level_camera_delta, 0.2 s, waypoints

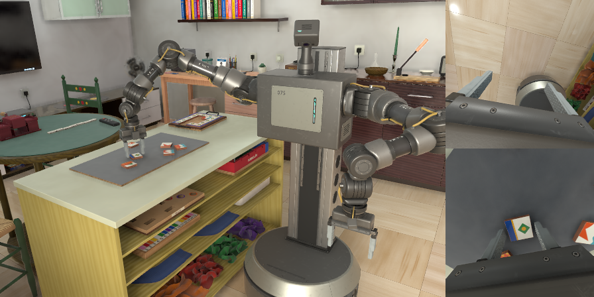R -416 604 1620, 0 100 0, 85 0 52, 61. L 365 689 978, 0 100 0, -83 0 56, 110. Base. Camera 1375, -1 34 94, 100 3 0

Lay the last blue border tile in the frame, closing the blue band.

R500503500 L500500500
